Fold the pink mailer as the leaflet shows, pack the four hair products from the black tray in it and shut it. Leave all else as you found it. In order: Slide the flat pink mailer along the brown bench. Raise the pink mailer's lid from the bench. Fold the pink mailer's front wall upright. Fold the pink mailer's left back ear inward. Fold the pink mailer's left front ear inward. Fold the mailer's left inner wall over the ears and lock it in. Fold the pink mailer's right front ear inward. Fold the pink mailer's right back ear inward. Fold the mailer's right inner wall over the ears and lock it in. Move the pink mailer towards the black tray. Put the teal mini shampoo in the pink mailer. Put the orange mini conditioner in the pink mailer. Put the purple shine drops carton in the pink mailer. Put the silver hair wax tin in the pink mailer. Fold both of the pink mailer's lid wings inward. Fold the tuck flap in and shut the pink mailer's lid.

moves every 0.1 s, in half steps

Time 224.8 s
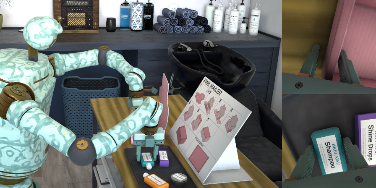C519 R507686597498598517599500513048e454655546 L502685685514599501506500400033e454622745

hold
R500498500500500500497
R498498501
R498498501500500500497
hold
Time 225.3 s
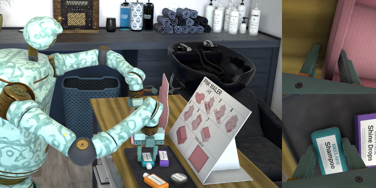C519 R507686597498598517599500513046e454655546 L502685685514599501506500400033e454622745

hold
hold
R499452507499506498500 L501446502499502503503
R500412513499516498500 L501396506496506504505
R499418525500534500500 L497396517496520504500
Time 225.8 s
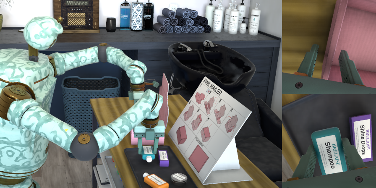C519 R508676598499599517600500507046e456647545 L502674685512599499504498400038e453616745

R501448538500548500500 L497422530497534504500
R505464547500552500500 L498444541498548501500
R504470549500552500500e517474525 L499456547497556499500
R502472553499554498500 L498460550497558499500
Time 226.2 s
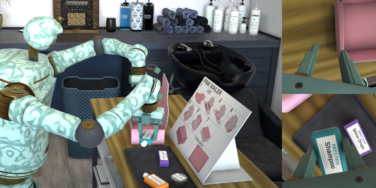C519 R508668606504599516597500474046e460639549 L502661692510599494475497403038e447610751

R502476553499554498500 L503460547497558499500
R503480552502552499500 L520462544499558498500
R504488554502552499500 L536464540501558497500
R507494555500554500500 L544464539503558496500
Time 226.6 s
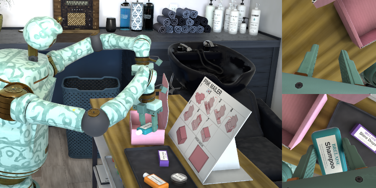C519 R509664620511599513575500434046e463632557 L506652704507599489432496427038e444606753

R508498556500554500500 L545464540502560495500
R506502557501554497500 L544462539502560495500
R505504555501554497500 L540464536502554495500
R505504555502552499500e509486558 L524478522501534497500
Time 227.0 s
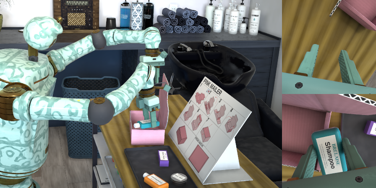C519 R511664632515599507541500409046e466626568 L516644712505599487407500462038e447602747

R507504559501550497500e506486566
R508506570499542498500e502486581
R507504577500530500500
R504502549502516499500
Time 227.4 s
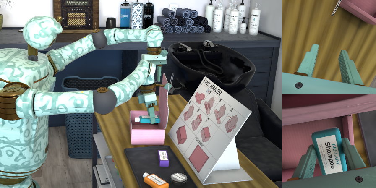C519 R513666647516599501510499401046e467624586 L517643713505599487405500467038e447601746

R501500515
R499498498
hold
R498504501 L498498501
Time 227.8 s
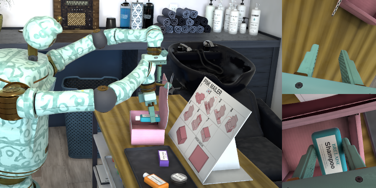C519 R513666649517599501508500400046e466624588 L517643713505599487405500467038e448601746

R501532502500500500500
R503562501500502500500
R501576502500504500500
R498572501
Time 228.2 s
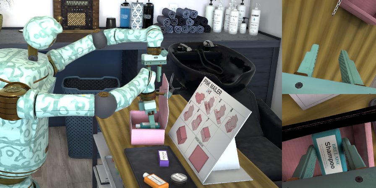C519 R514678650517599501507500400046e467631588 L517643713505599487405500467038e447601746

R497550499
R499528498499500498512
R500512500
hold
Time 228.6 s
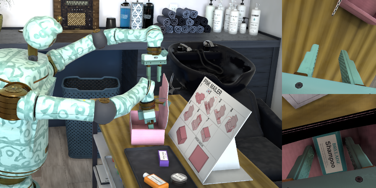C519 R514686650518598500506499400058e466635588 L517643713505599487405500467038e447601746

R497500499
hold
hold
hold
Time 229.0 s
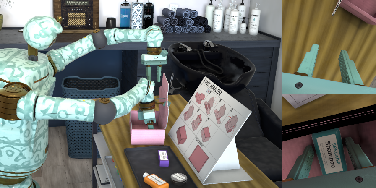C519 R514686650518598500506499400058e466635588 L517643713505599487405500467038e447601746

R500462500
R500424500
R498410501
R498418492
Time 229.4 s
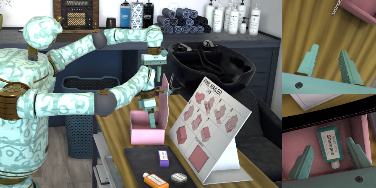C519 R514671650518598501506499400058e467628588 L517643713505599487405500467038e447601746

R497442445501502502500
R499470395501498502500
R501486381500482500500
R500494393500466500500
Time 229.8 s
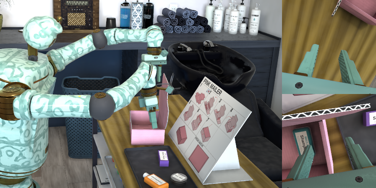C519 R514664629518598503515500401058e466624571 L517643713505599487405500467038e448601746

R500500411499454503500
R501504421499446503500
R503506425499442503500e482538442
R503506425499442503500
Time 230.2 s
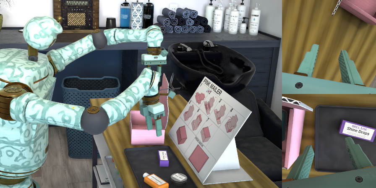C519 R514665611514599510554500416058e462631555 L517643713505599487405500467038e447601746

R504506427498444501500
R504504427500442500500
R504504427500442500500
R504504427498442501518
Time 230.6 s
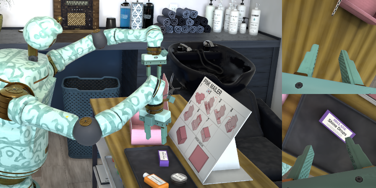C519 R516666595509598515585500447058e458636545 L517643713505599487405500467038e447601746

R504504427498442501500
R504504427500444500500
R504504427500442500500
R502504428498442501500
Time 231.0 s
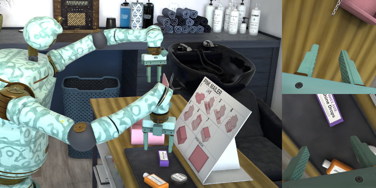C519 R517667579502598518599500489076e455638540 L517643713505599487405500467038e447601746

R502504428498442501500e496508497
R504504427500442500500e498500496
R504504427500444500500e499486494
R504502427498444501500e500478496
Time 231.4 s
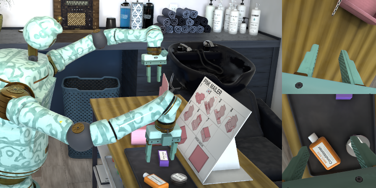C519 R518669562494598517595500532076e454638539 L517643713505599487405500467038e447601746

R504502427498442501500e499474498
R502502432500446500500e503478501
R501500457500468500500e501486502
R500500487499488498500
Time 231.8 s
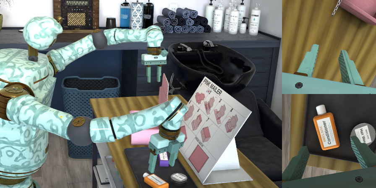C519 R518669551489598514581500559076e455633539 L517643713505599487405500467038e447601746

hold
hold
R485528514500500500497
R472558525500498500500
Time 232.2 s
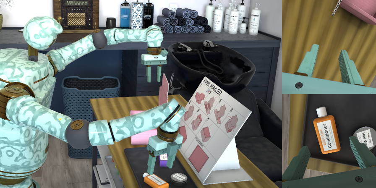C519 R517672552489599514580500561073e453635537 L517643713505599487405500467038e448601746

R478562518500498500497
R490550507
R498538501500500500497
R500530500
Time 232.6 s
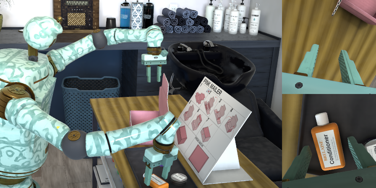C519 R515684554489599513579501561067e450643535 L517643713505599487405500467038e447601746

R498518501500500500497
R498504501
hold
R499498498500500500497
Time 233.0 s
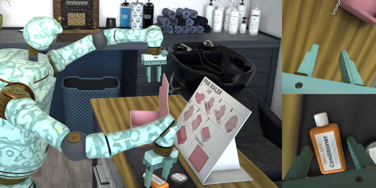C519 R515686554489599513579500561061e450645535 L517643713505599487405500467038e447601746

hold
R498498501500500500497
hold
R498498501500500500497
